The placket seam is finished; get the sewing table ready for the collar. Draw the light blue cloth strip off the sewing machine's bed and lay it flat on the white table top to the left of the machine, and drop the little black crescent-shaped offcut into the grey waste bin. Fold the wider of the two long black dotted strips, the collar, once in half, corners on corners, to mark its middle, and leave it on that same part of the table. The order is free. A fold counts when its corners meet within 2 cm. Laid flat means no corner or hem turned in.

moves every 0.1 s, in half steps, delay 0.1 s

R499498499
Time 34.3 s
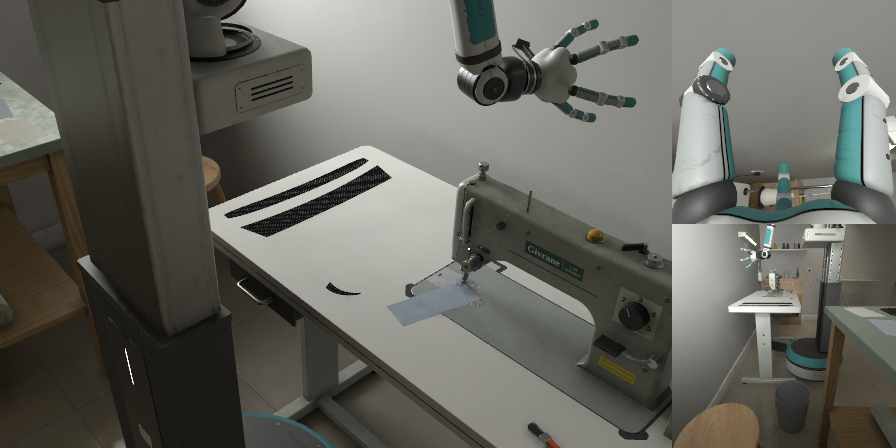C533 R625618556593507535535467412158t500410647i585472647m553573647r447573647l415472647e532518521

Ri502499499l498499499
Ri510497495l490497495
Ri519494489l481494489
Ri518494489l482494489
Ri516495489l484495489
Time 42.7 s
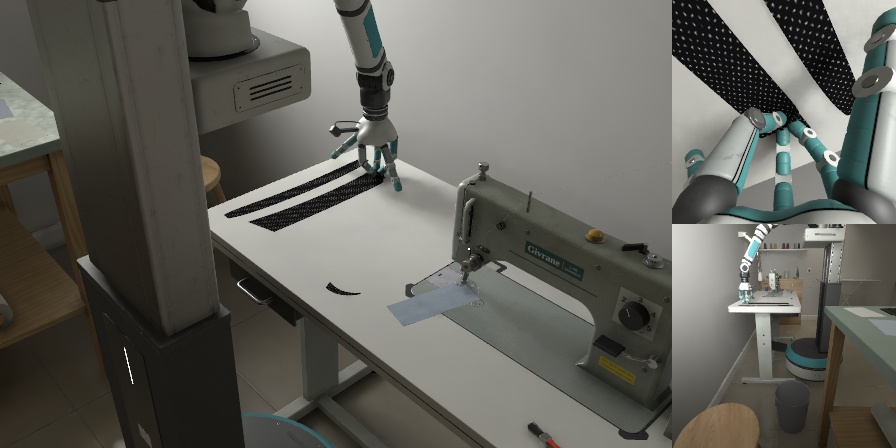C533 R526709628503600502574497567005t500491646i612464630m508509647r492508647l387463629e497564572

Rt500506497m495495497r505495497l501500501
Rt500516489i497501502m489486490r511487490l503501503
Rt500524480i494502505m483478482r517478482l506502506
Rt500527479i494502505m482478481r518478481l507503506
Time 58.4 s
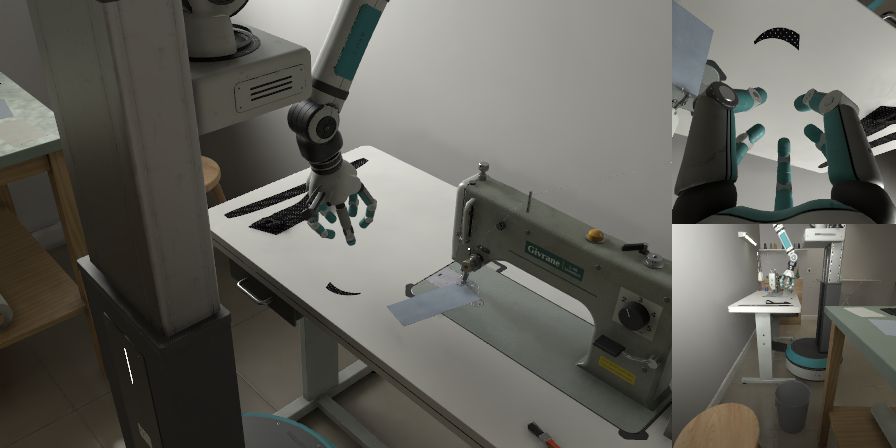C533 R508684529523596519476487596057t500456647i530490647m520527647r481526647l469490647e529532540

R539508446491474478500t500511500m497496500
R539510446487474476500t500504499i497501499m498497499r502498499l503501499
R535508451485474478500t500508497i488504495m492489495r507491495l511504495
R530508457485476481500t500502500i499500500m500499500r501500500l501500500
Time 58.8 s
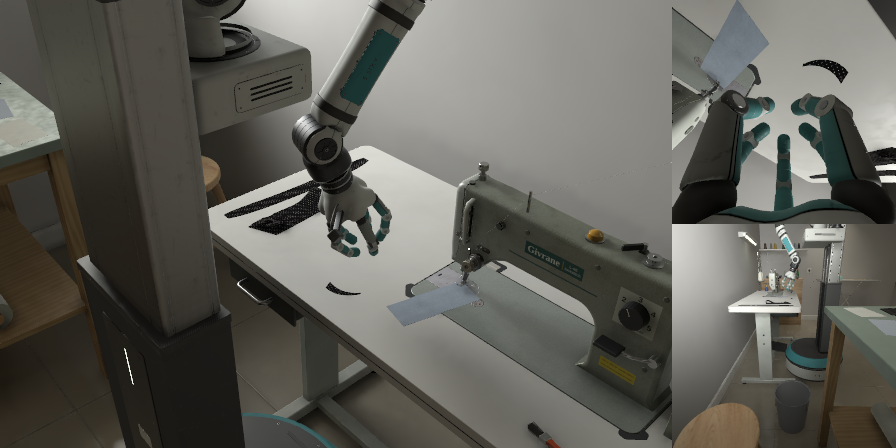C533 R517686517534592518455500589041t500469647i526492647m516522647r484522647l475492647e540538521

R523506467488482483500t500503501l498499501
R515502478493490487500t500499501i502499501m501502501r499502501l498499501
R508500488496494493500t500502501i503499501m501502501r498502501l497499501
Rt500502500m501501500
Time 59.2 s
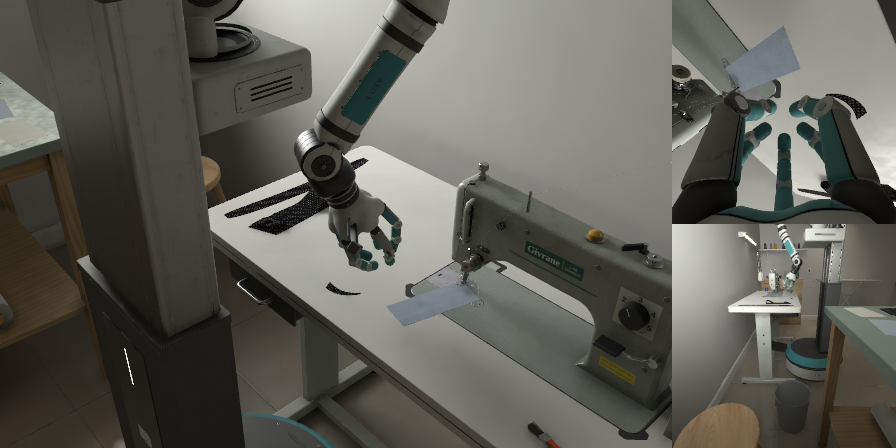C533 R523688509543589515444513582036t500472647i523492646m515520647r486520646l476492646e544543509

hold
hold
hold
hold
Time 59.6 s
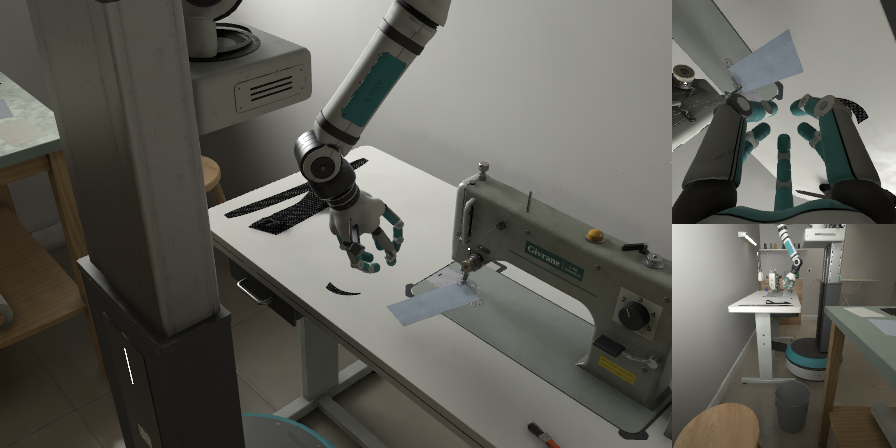C533 R523688509544589515443515581036t500474647i525492647m516521647r485521647l475492647e544543508

R497500500
hold
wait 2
R508508491500502500500
R521520481501504501500
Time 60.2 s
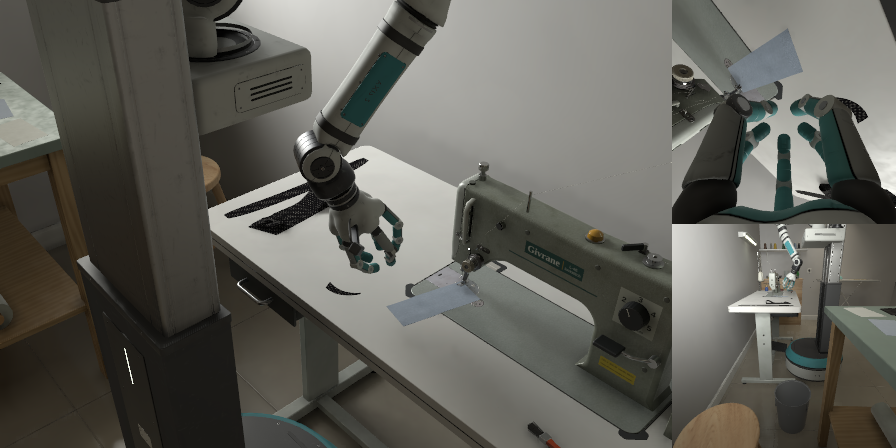C533 R523688509544589515443515581036t500474647i525492647m516521647r485521647l475492647e544543508

R536534468
R550544459
R550548456501500499500
R545546460500498497500
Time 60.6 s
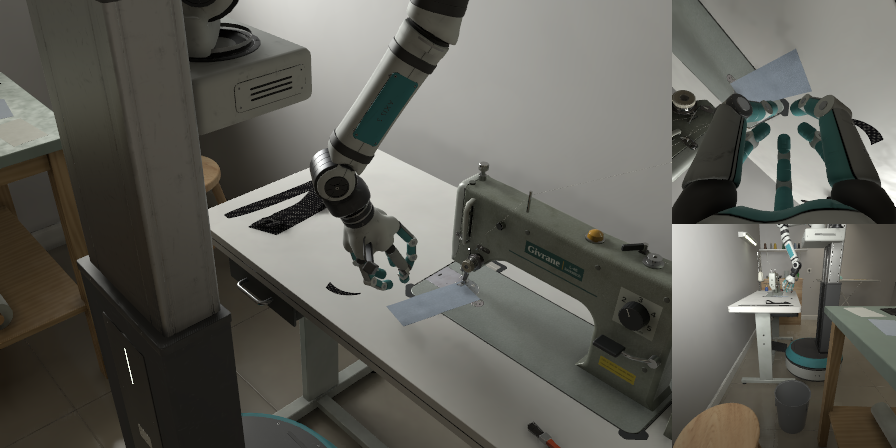C533 R531695503544589514445514582036t500474647i525492647m516521647r485521647l475492647e546547494

R528544477
R508538491
R500526500
R499516501
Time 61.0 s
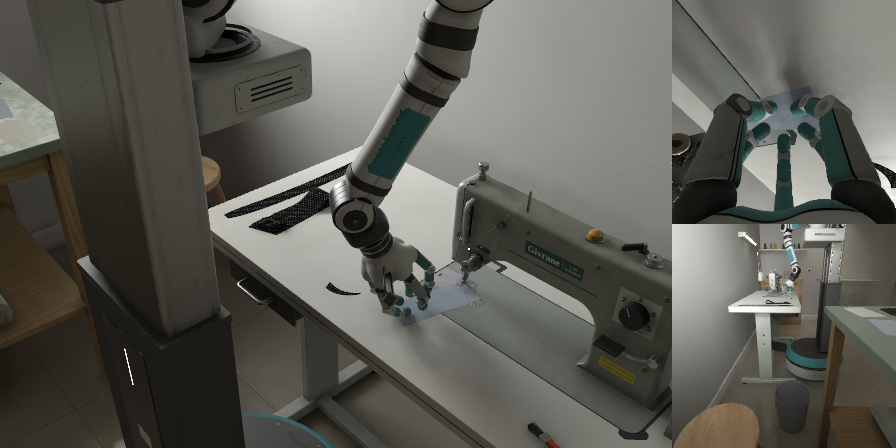C533 R537705497544588515444514582036t500474647i525492647m516521647r485521647l475492647e546555484

hold
R499504499
Rm503502502
Ri504500502m503503502
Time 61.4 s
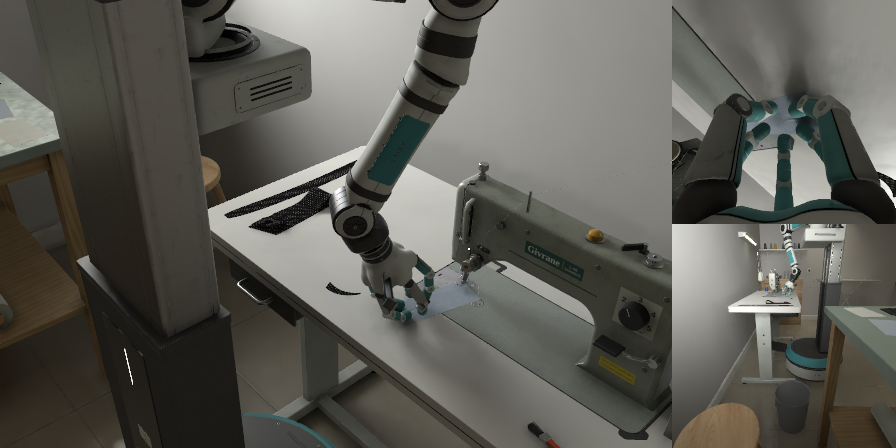C533 R537707497544588515444514582035t500474647i522492645m513520645r485521647l475492647e546557484

R497502503i505500502m504503502
R488502510i506500502m505504502
R474502522m505504503
R463502539i507500503m506505503
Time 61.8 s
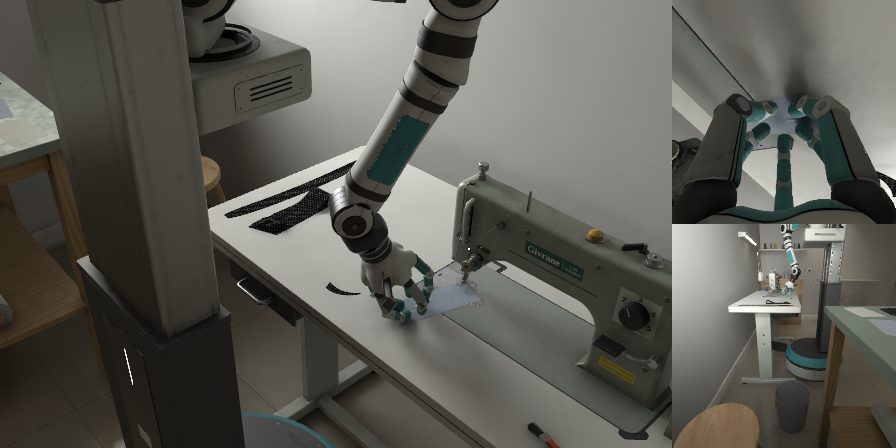C533 R536707498544588515444515582034t500474647i522492645m513519645r485521647l475492647e546557486

R462502552i507501503
R469502562i508501503m506506503
R479504569
R485504571
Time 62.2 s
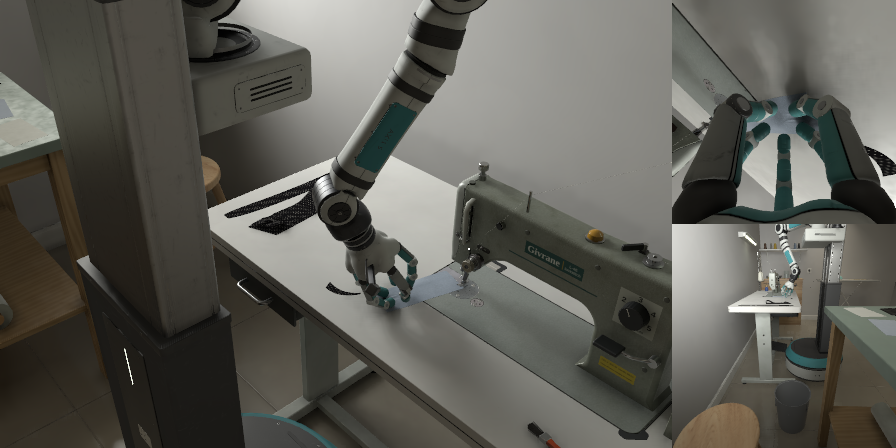C533 R530707508544588515444515582035t500474647i523491646m514519646r485521647l475492647e545560505

R484504570i508502503m506507504
R479504569i509502503
R475504567m506508504
R470504567i509502503m507508504
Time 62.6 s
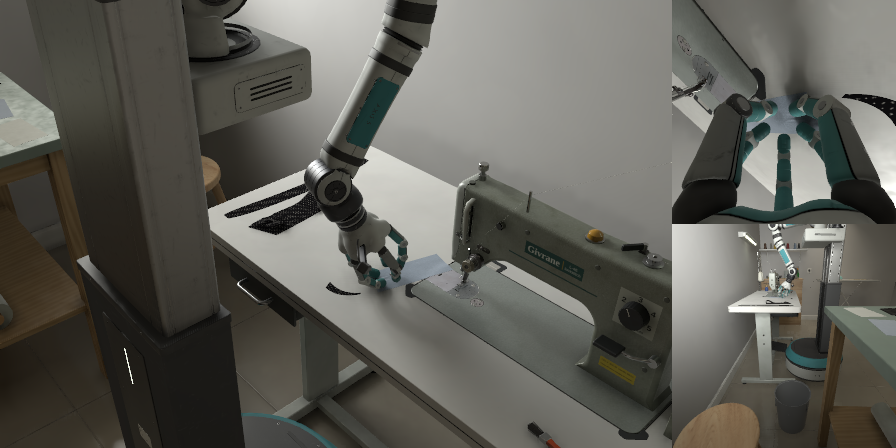C533 R526707524544588514444515582035t500474647i524491646m515520646r485521647l475492647e536559534

R464504565
R461504562i510502503m507508504
R458504559i510503503
R455506559m508509504
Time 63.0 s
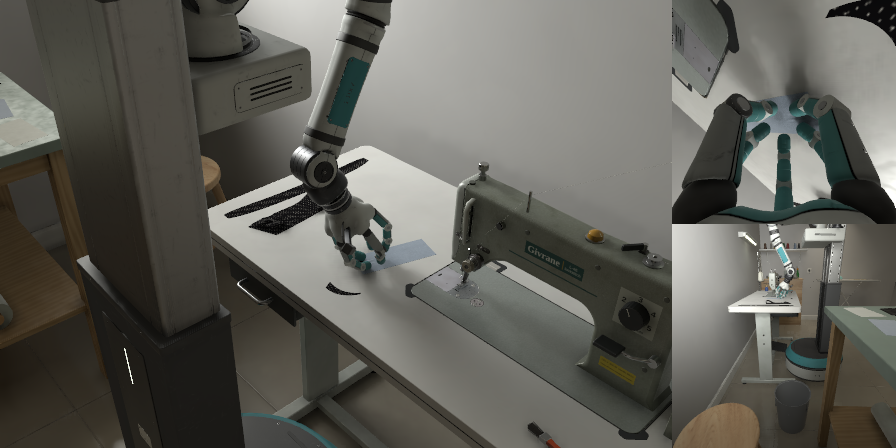C533 R519707538544588514444515582035t500474647i524491646m515520646r485521647l475492647e519558557

R458506556
R466506545
R477506530
R488506516
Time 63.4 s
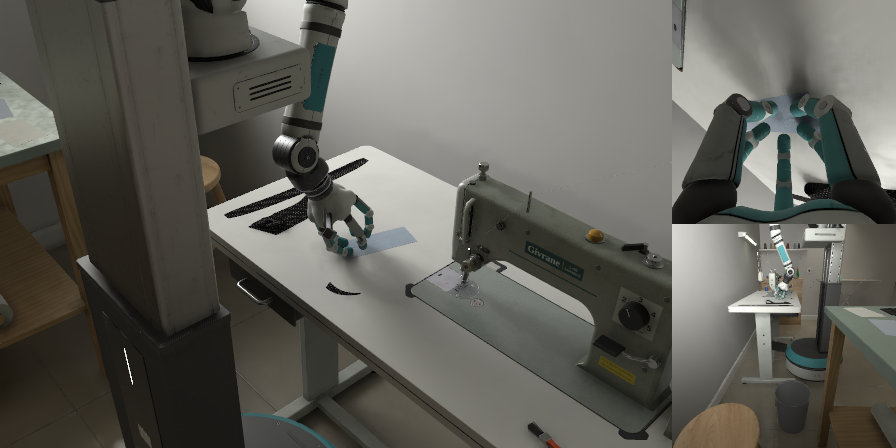C533 R511707550545588514444515582036t500474647i524492646m514520646r485521647l475492647e499556571

Ri510502503m509509504
hold
Rm509510504
R500502500
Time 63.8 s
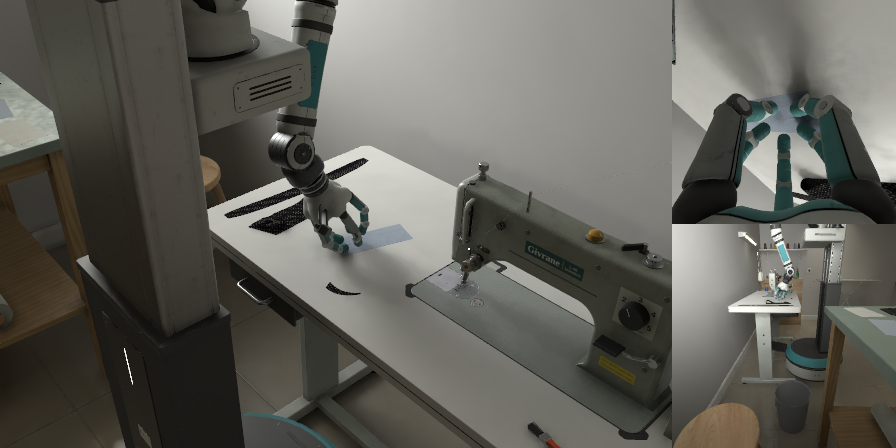C533 R509707552544588514444515582036t500474647i525492646m515521646r485521647l475492647e496555573

R501490499503500503500i511503503
R500472494504500504500i510502503m509509503
R499450477505502510500i506500502
R500436459505508515500i495498499m497496498
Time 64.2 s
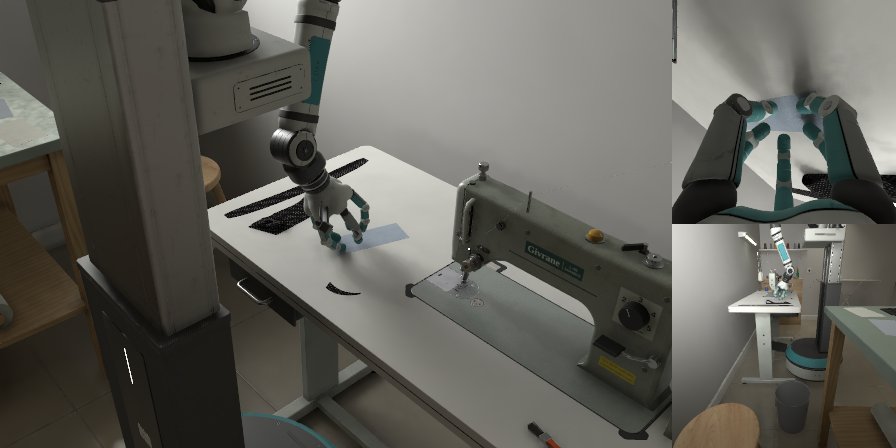C533 R509704552543589516444513582043t500474647i533494649m522528650r485521647l475492647e498552572

R501450429503516520500i491498497m493493497
R499470411502522521500m493492497
R499482408503528520500
R499484417505530518500
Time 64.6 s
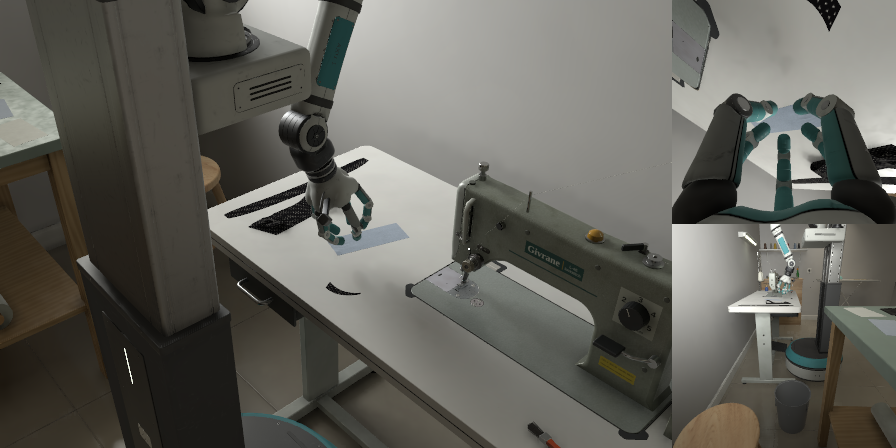C533 R508694538531594514452503588039t500474647i527492647m518524647r485521647l475492647e515541559

R496486428505528515500m499499500
R497490442505524513500
R497492459504518507500
R499494475503512503500
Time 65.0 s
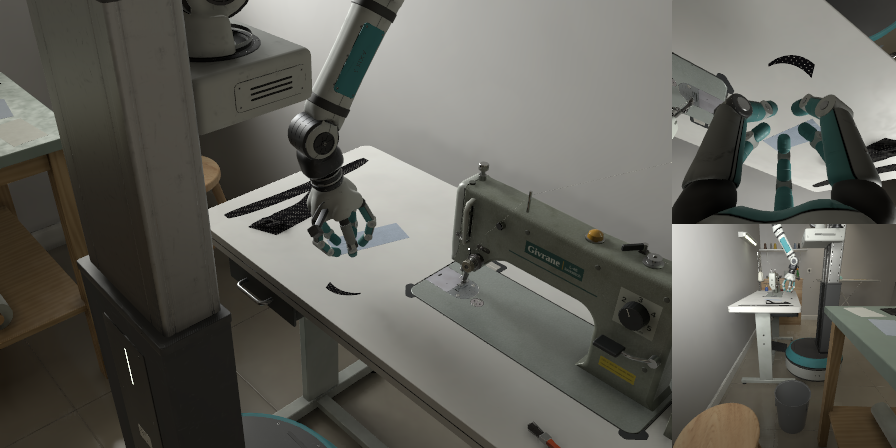C533 R508691522523597512472495596037t500474647i526492647m516522647r485521647l475492647e532539538

R500498489
hold
hold
R496506493497502506500
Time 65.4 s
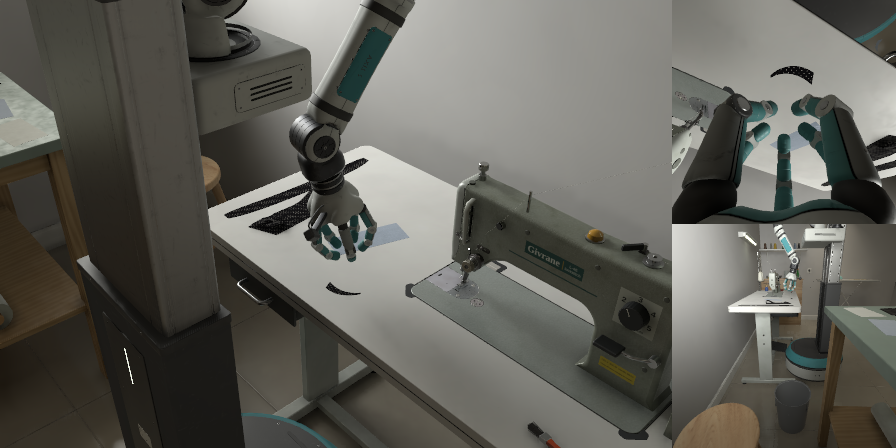C533 R508690519522597512477493597037t500474647i526492647m516521647r484521647l475492647e535539532

R493516487495504511500
R489530479491506516500
R486540471488508522500
R485546469488510524500
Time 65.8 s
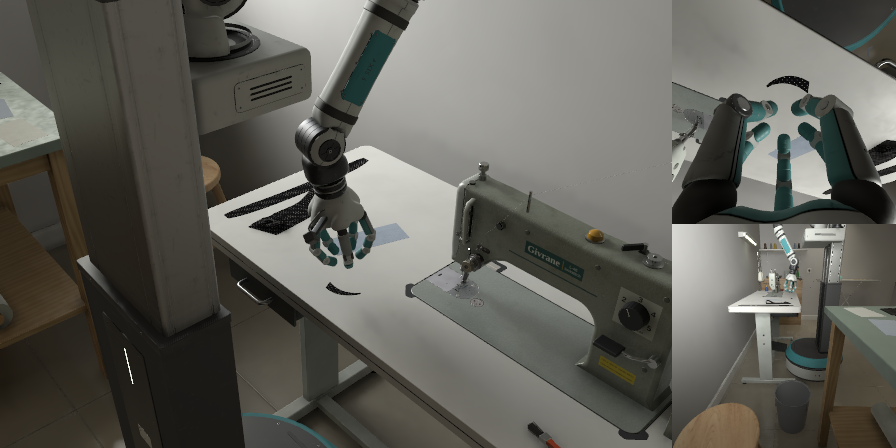C533 R506694517515599507480496598037t500474647i526492647m516521647r484521647l475492647e536541531

R486548474491510522500
R491544483493506513500
R496540493
R499530499
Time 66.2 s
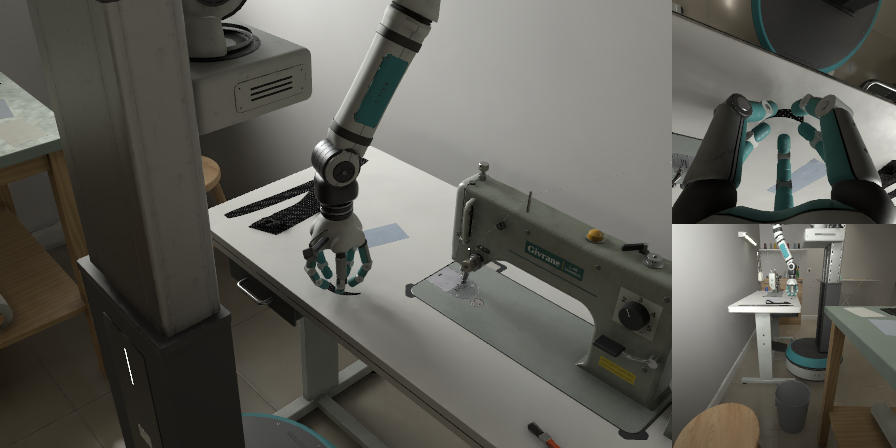C533 R503705511500600500487500599037t500474647i526492647m516521647r484521647l475492647e539548526

R500518500
R499506499
hold
hold
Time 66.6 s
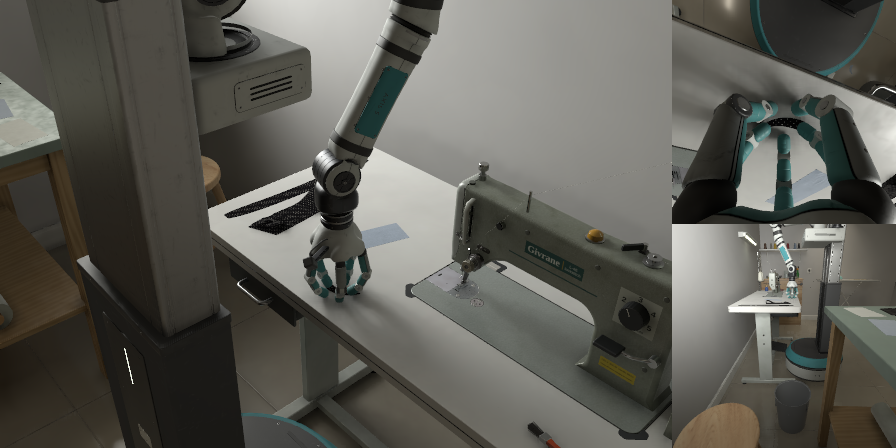C533 R503709511500600500487500599036t500474647i526492646m515521646r484521646l475492646e540553526

Rt500503500i497500500m498498500r502498500l503501500
Rt500505500i495501500m497497500r503496500l504501500
Rt500505500
Rt500505500i496501500m498497500r503497500l504501500
Rt500505500i496501500m498497500r503497500
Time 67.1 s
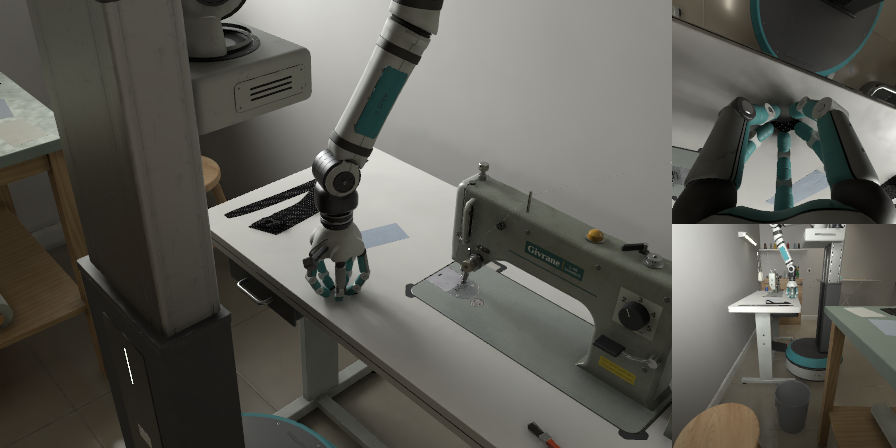C533 R503709511500600499487501599027t500479646i522493646m513518646r487518646l479493646e540553526

Ri496501501m498497501r502497501l503501501
Rt500504501i496501501m498497501r502497501l503501501
Rt500504501i496501501m498497501r502497501l503501501
Rt500505500i495502500m498497500r503496500l504501500
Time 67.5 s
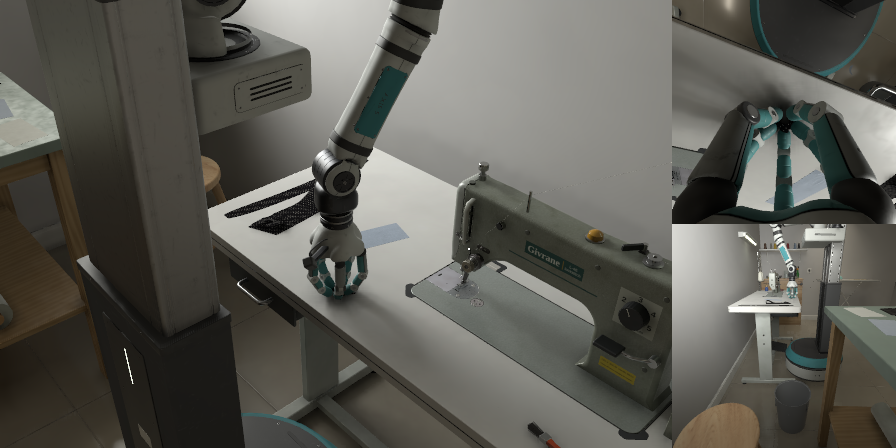C533 R503709511500600499487501599017t500484647i517494647m510514646r490514647l484495646e540553526

Rt500506500i495502500m497496500r503496500l504502500
Rt500506500i495502500m497496500r503496500l504502500
Rt500505500i495501500r503496500l504501500
Rt500506500i494501500m497496500r503496500l505501500
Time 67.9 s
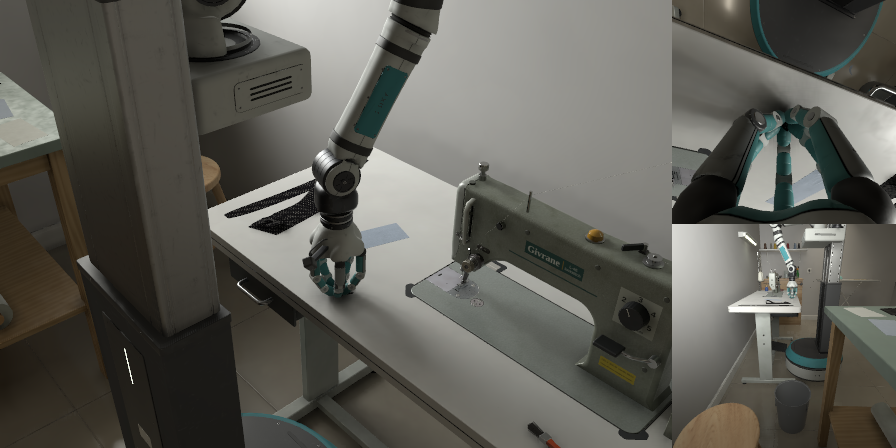C533 R502709511500600499487501599007t500491647i512497647m508510647r492510647l487496647e540552526

Rt500507499i493502500m496495500r504495500l506501500
Rt500508499i492502501m495495500r505494501l506502499
Rt500508499i491503500m494493501r506493500l509502501
Ri490503498m493491499r504495499l510503500
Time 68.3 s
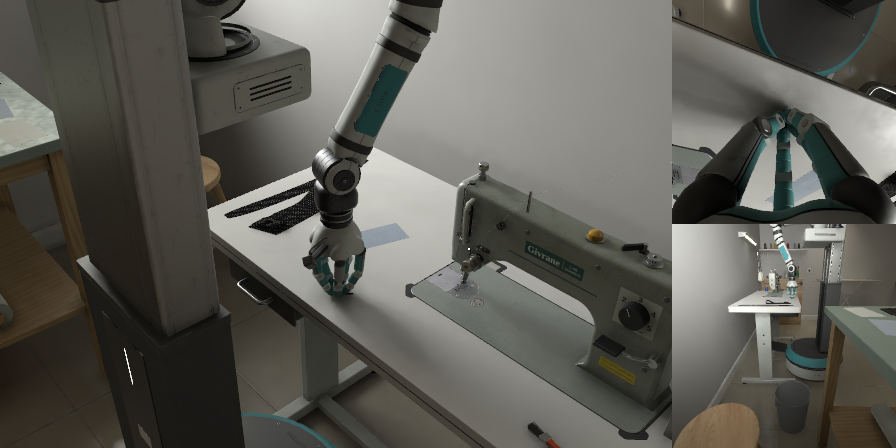C533 R502708511500600499487501599004t500492650i510497650m507509650r493508650l488496649e540552526

Rm494493498r503498496l511504498
Rt500510495i492503496r504494496
Rt500521489i476507486m486480486r515480487l524508486
Rt500532480i461512472m477467472r524467474l538512471
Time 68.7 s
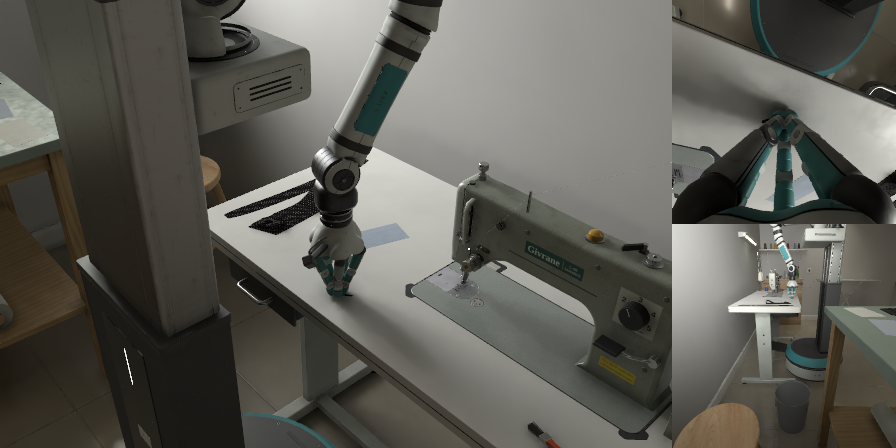C533 R502708511500600499487501599003t500492651i509498651m505508651r493509651l491498652e540551526

Rt500539473i453515459m472460459r529460461l546514459
R500506500r529461460
R500490500r529461459
R501464499
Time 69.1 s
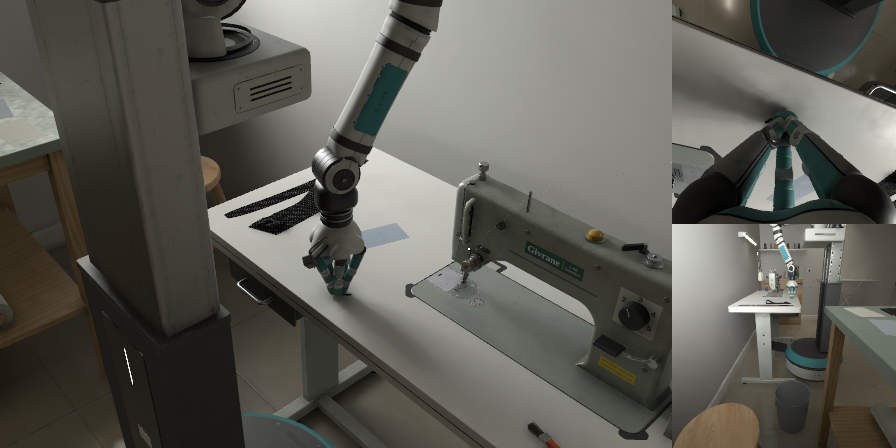C533 R503707511500600500487500599000t500494650i508499651m504508651r495507651l492498651e540551526

R500436497
R499430499
R499444499
R499466499
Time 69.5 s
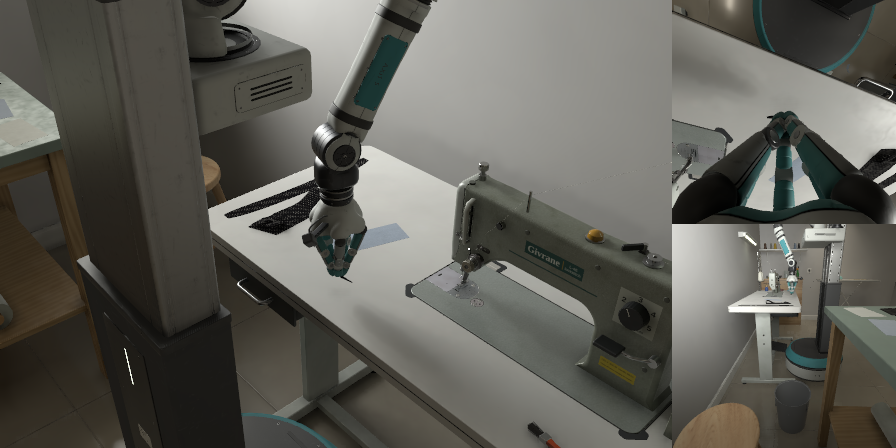C533 R503695511500600500487500599000t500494650i508499651m504508651r495507651l492498651e538539526

R499486499
hold
hold
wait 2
R499498510500494500500
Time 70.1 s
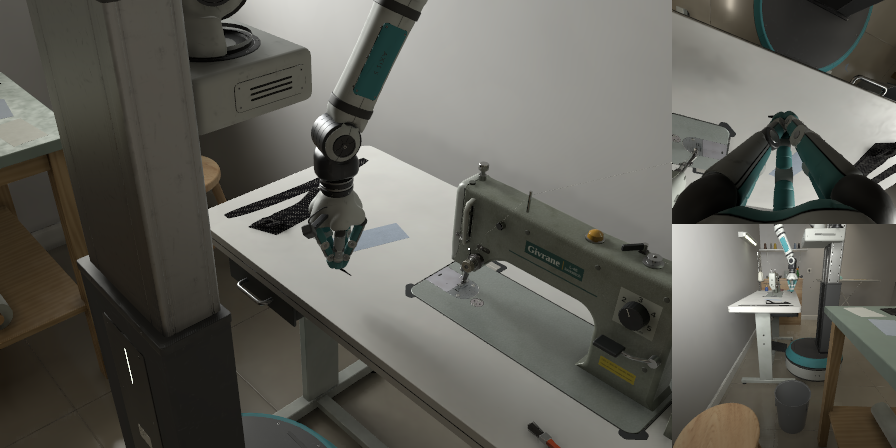C533 R503692511500600499487501599000t500494650i508499651m504508651r495507651l492498651e537535525

R496498524501484499500
R494496547503468494500
R492494570505454491500
R490492589508446488500
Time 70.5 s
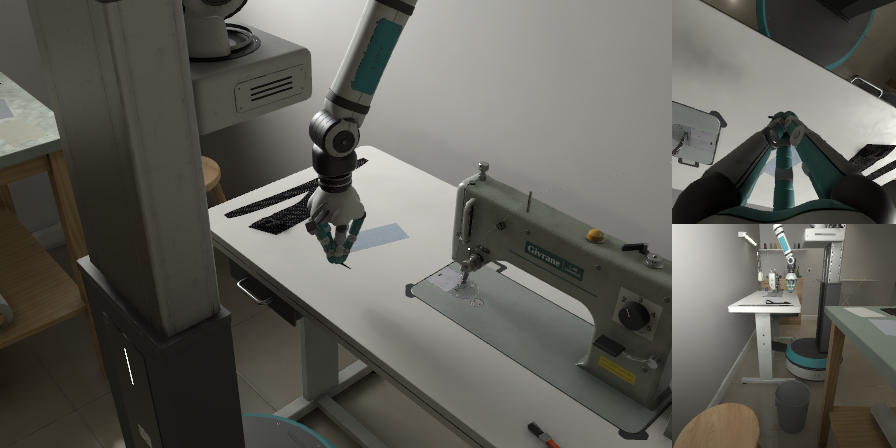C533 R502692517502600500474500597000t500494650i508499651m504508651r495507651l492498651e533534534

R488490601511442486500
R479490607514438485500
R472490608514438485500
R459492605515440487500
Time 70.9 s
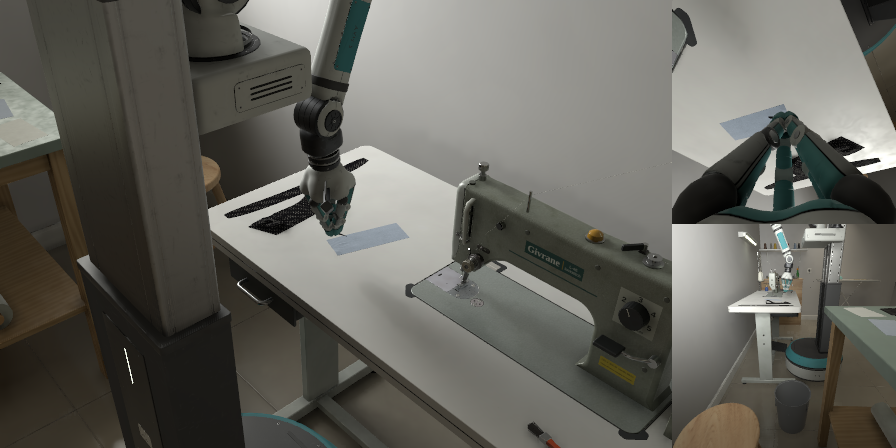C533 R500690540510599510435499576000t500494650i508499651m504508651r494507651l492498651e515531556

R448494602515442487500
R436496594514444488500
R428498589514446491500
R423498584513448493500
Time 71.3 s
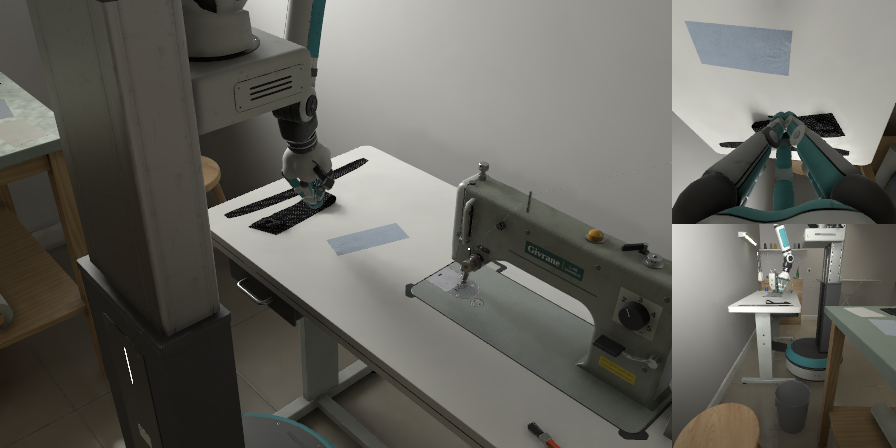C533 R489689563512596525408501540000t500494650i508500651m504508651r494507651l492498651e491530571

R422498583513452493500
R421500584513456493500
R419500583513458493500
R419500580513462493500
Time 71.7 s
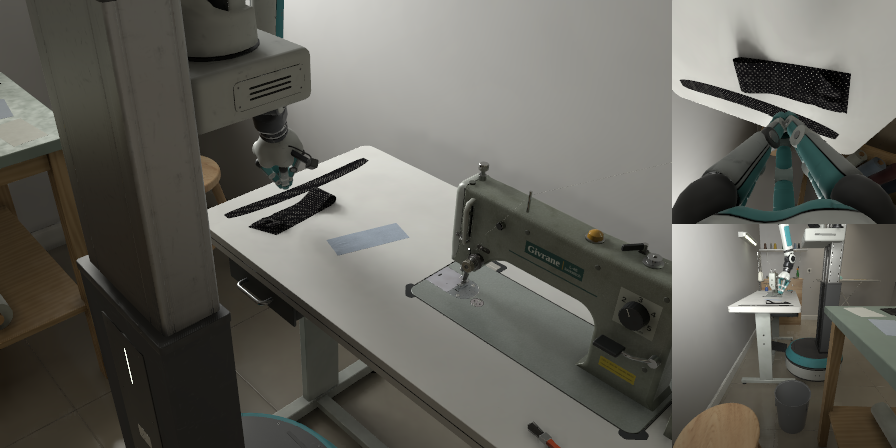C533 R471689583507593537400506504000t500494650i508500651m504508651r494507651l492498651e470530577

R419502580511466494500
R419504580511470494500
R419504580510472493500
R416508578508474494500
